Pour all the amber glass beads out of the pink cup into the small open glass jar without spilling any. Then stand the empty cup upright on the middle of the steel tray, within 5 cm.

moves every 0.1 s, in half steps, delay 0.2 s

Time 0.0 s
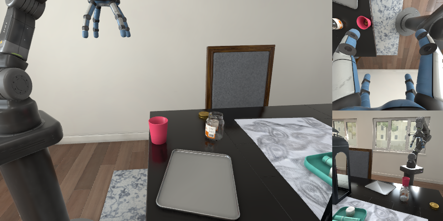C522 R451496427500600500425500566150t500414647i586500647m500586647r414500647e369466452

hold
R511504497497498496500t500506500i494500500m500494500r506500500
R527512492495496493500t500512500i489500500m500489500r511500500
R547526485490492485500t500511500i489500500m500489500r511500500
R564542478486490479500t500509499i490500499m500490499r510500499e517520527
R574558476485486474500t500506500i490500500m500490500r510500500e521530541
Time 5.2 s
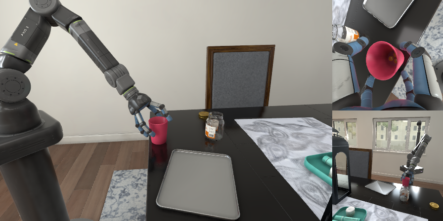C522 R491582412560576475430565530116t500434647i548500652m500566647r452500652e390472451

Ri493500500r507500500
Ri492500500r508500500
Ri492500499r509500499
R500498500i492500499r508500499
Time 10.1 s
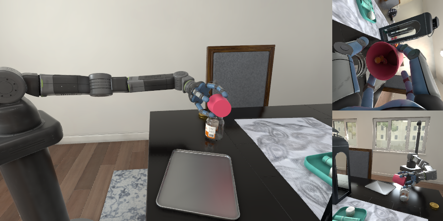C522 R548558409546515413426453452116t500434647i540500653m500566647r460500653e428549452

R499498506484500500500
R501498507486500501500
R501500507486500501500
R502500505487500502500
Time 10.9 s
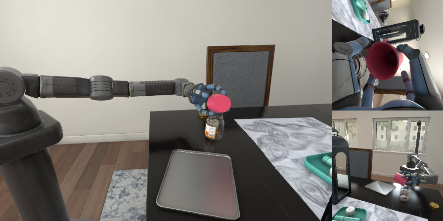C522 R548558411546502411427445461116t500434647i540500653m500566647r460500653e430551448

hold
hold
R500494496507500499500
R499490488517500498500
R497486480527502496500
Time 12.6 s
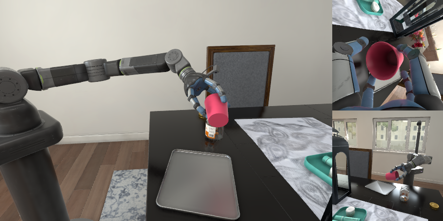C522 R541554390547553429421491440116t500434647i540500653m500566647r460500653e424532460

R472508442542502493500
R472512442542502493500
R471514444542504493500
R472516446543504492500
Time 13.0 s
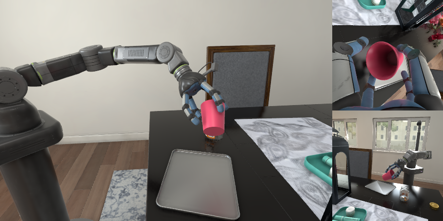C522 R535556380549568445420511441116t500434647i540500653m500566647r460500653e423518457

R472518446542502493500e509442441
R474522447544502494500
R475524450542502493500
R477526454543504492500
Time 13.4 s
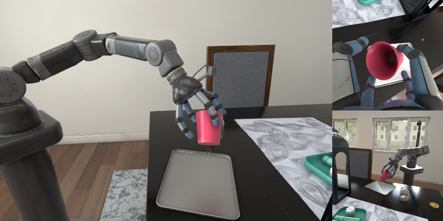C522 R530559371552577465420531449116t500434647i540500653m500566647r460500653e424505448

R477528458543502492500
R479532459544502494500
R482536463542502493500
R485540469541502492500
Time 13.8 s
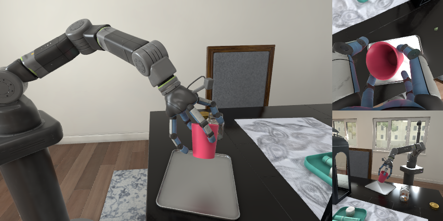C522 R526565362556582486421548461116t500434647i540500653m500566647r460500653e426498434

R487542475538502493500
R488544480530502496500
R491544486522502498500
R495542493
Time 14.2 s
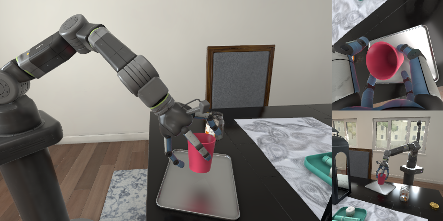C522 R523572357560580507423560477116t500434647i540500653m500566647r460500653e429497420

R498536495505500498500
R501522498
hold
R500502500
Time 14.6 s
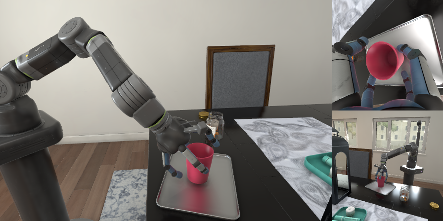C522 R522580355561578514424563483116t500434647i540500653m500566647r460500653e431500415

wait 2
Ri511500501r489500501
hold
Ri511501500r489501500
Ri510500500r490500500
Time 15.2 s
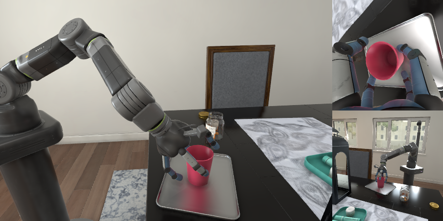C522 R522581355561578514424563483116t500434647i541500653m500566647r459500653e431500414

Ri505500499r495500499
Ri504500498r496500498
Ri504500498r496500498
hold
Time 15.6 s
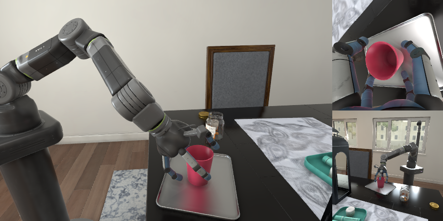C522 R522581355561578514424563483116t500434647i554500654m500566647r446500654e431500414

Ri504500498r496500498
Ri504500498r496500498
Ri505500498r495500498
Ri507500498r493500498
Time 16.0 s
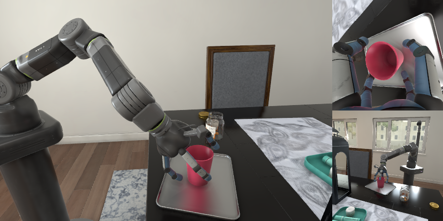C522 R522581355561578514424563483116t500434647i558500651m500566647r442500651e431500414

Ri508500498r492500498
R500496500i508500498r492500498
R497482501i508500498r492500498
R494462499i508500498r492500498
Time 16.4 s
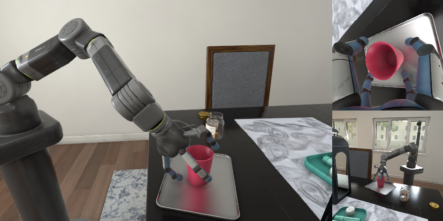C522 R522581355561578514424563483116t500434647i564500649m500566647r436500649e431500414

R488438498
R480420496
R472406494e472456514
R465402493
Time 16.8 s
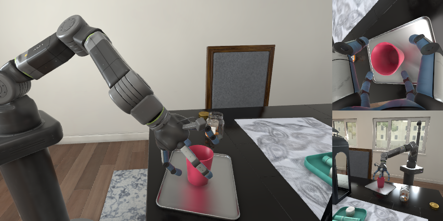C522 R520575355561578514424563483116t500434647i573500647m500566647r427500647e429497415

R464410492
R464422492
R468442492
R474458493
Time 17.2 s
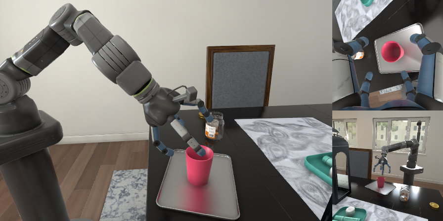C522 R514557354561578514424563483116t500434647i574500647m500566647r426500647e423488417

R486480497
hold
hold
hold
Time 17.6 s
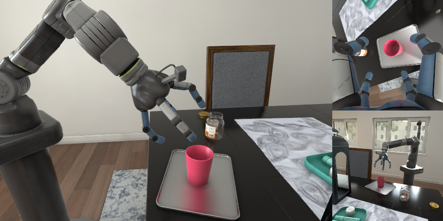C522 R509548352561578514424563483116t500434647i574500647m500566647r426500647e420483418

hold
hold
R500498500
hold
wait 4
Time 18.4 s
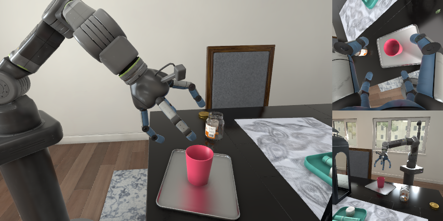C522 R509548352561578514424563483116t500434647i574500647m500566647r426500647e420483418

hold
hold
hold
hold
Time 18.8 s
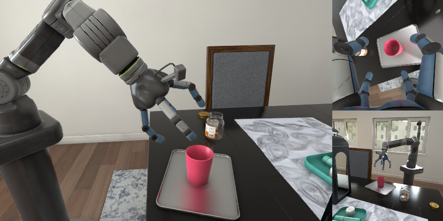C522 R509548352561578514424563483116t500434647i574500647m500566647r426500647e420483418

hold
hold
hold
hold
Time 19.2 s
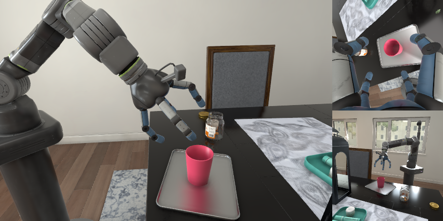C522 R509548352561578514424563483116t500434647i574500647m500566647r426500647e420483418

done
